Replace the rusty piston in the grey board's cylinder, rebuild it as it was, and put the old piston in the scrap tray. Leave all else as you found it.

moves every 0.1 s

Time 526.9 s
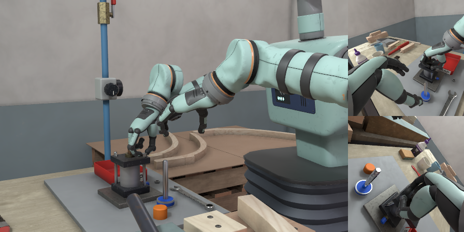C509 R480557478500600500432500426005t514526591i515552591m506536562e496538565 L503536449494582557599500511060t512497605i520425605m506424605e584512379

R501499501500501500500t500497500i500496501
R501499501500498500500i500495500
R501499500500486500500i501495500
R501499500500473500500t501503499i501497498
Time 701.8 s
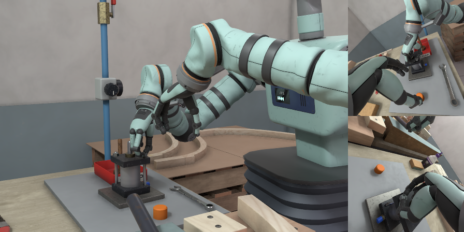C509 R479557477500600501456501410003t514527590i516548592m506537556e507554556 L501536449513597522586500448060t512497604i520424605m505425605e571510382

Rt500499500i500501500
R502499501500501500500t500498500
R501499501t500498500i499502500
Rt500497500i500503500
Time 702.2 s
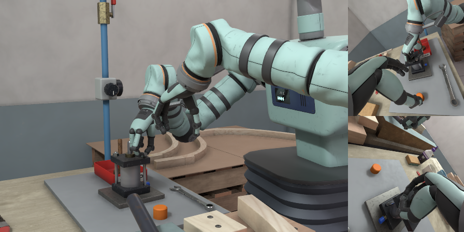C509 R480557477500600500446501416006t514525590i516550592m506537557e507554556 L501536449513597522586500448060t512497604i520424605m505425605e571510382

Rt500496500i500504500
Rt500497500i500505500m500500501
Rt501500501i499504500m500500503
Rm500500504
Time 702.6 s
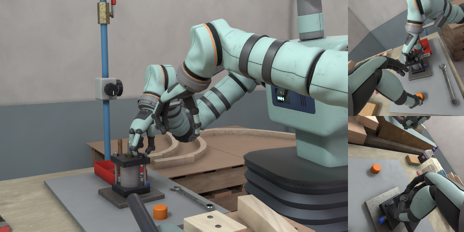C509 R480557477500600501446501416012t514521590i516555592m506537558e507554556 L501536449513597522586500448060t512497604i520424605m505425605e571510382

R501498501500498501500t500502500
R501498501500487500500i499500500
R501497500500474500500m499500501e496496501
R501497500499464500500
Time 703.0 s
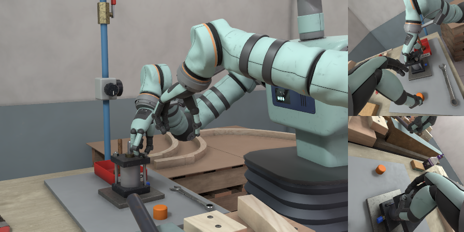C509 R480557477500600501464501407010t514523590i515556592m506537561e506553557 L501536449513597522586500448060t512497604i520424605m505425605e571510382

R501498500499459500500m500500501e493490496
R501498501500458500500
R502498501500459500500e491485487
R501499501499463500500
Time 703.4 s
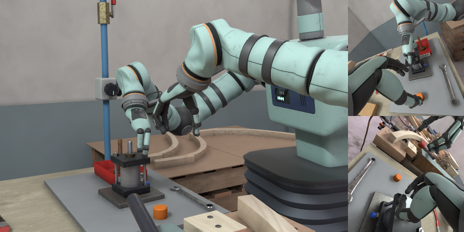C509 R480557477500600501526501403010t514523590i515556592m505537562e503548554 L501536449513597522586500448060t512497604i520424605m505425605e571510382

R501500500499468500500
R501499501500481500500
hold
hold
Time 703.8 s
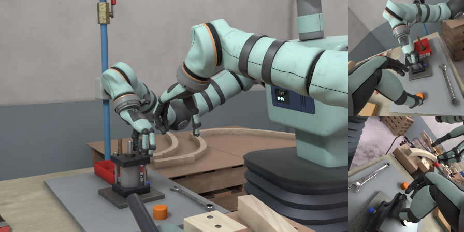C509 R480557477500600500554500416010t514523590i515556592m506537562e501544551 L501536448513597522586500448060t512497604i520424605m505425605e571510382

hold
R502499500500498500500t500502501i500497500
R502499500500496500500t501505500i501495500
R501499500i501495500
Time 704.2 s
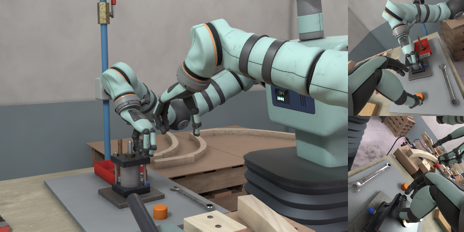C509 R480557477500600500556500417008t514525591i515553592m506537562e500543550 L501536449513597522586500448060t512497604i520424605m505425605e571510382

R501499501500499500500t500499500i501495500
Ri500495500
Ri500495500
R501499500500501500500
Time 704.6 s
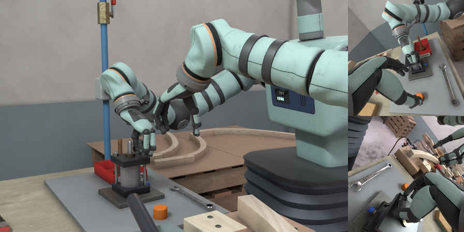C509 R480557477500600500557500418006t514524591i515548592m506537562e500543550 L501536449513597522586500448060t512497604i520424605m505425605e571510382

R501499501500504500500t501504499i501497498m500500499
R500498502500515500500t501508497i501495496m500500497
R500499502500527500500t501511496i502493495e508515509
R500498502500536500500t501509496m500500497
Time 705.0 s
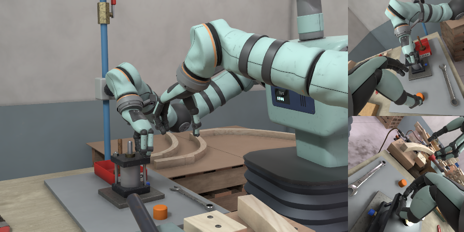C509 R480558476500600501537501407004t514525590i516547591m506537560e502547552 L501536448513597522586500448060t512497604i520424605m505425605e571510382

R500498502500541500500t501510496i501491495m500500497
R501498502500543501500e509515509
R501498501500543501500m500500497
R501498501500539500500
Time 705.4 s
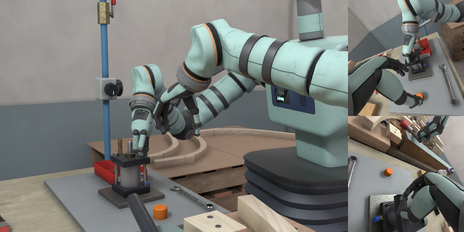C509 R480558477500600501475501403003t513526590i516546592m506537557e506553557 L501536449513597522586500448060t512497604i520424605m505425605e571510382

R501498501500532500500t502507497i501493496e506506496
R501498501500519500500t501502499i501498499m500500501
Rt500499500i500501500
Ri500501500
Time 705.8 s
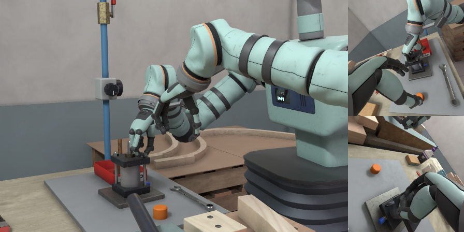C509 R480558477500600500446500416004t513526591i516547592m506537556e507554556 L501536449513597522586500448060t512497604i520424605m505425605e571510382

Rt500498500i500502500
Rt500497499i500502499
Rt500495499i499507499m500500501
Rm500500503
Rt501499500i499505500m500500504
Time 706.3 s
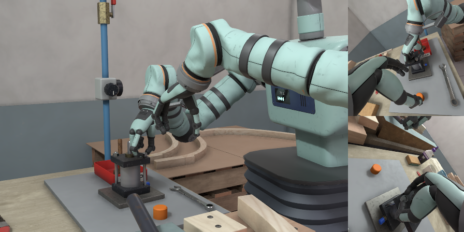C509 R480558477500600501446501416012t513521590i515554591m506537558e507554556 L501536449513597522586500448060t512497604i520424605m505425605e571510382

Rt501502501m500500504
R501498501499498500500
R501497501500487500500
R501497501500474500500
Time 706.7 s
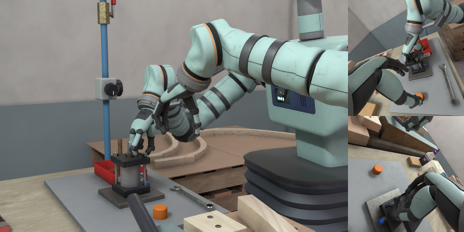C509 R480557477500600501454501411011t514522591i514555591m506537562e507554556 L501536449513597522586500448060t512497604i520424605m505425605e571510382

R501498501500465500500
R501498500499460500500e493491496
R501498500499458500500
R501498500499458500500t500503500i500498500e492485487
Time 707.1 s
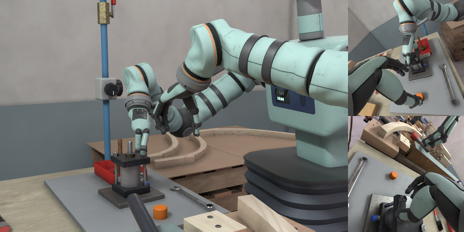C509 R480557477500600500510500401011t514522591i514556591m506537562e503549556 L501536449513597522586500448060t512497604i520424605m505425605e571510382

R501499501500462500500t501505500i501495501
R502500501500468500500
R502499501500481500500t500499500i500495500
Ri500494500
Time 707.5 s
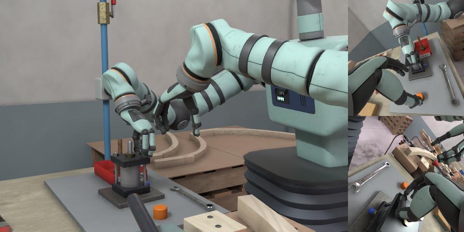C509 R480557477500600500553500415006t515525591i515551592m506537562e500543551 L501536449513597522586500448060t512497604i520424605m505425605e571510382

Ri501494500
R501499501500503500500i501495500
R500499501500514500500t500502499i500498498
R500499502500526501500t501506498i501496497m500500499e508515509
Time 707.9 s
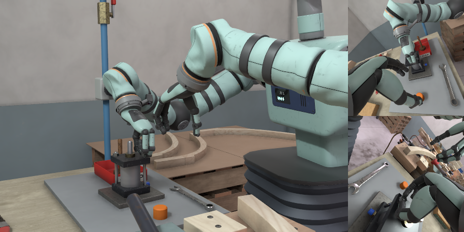C509 R480557476500600501546500411005t514523591i516546592m506537562e501544552 L501536448513597522586500448060t512497604i520424605m505425605e571510382

R500499503500535501500t501510496i501493495m500500497
R500499502500540500500i502492495
R501498502500542500500t501509496i502490494m500500497e509514509
R501498502500542500500i502491495m500500497
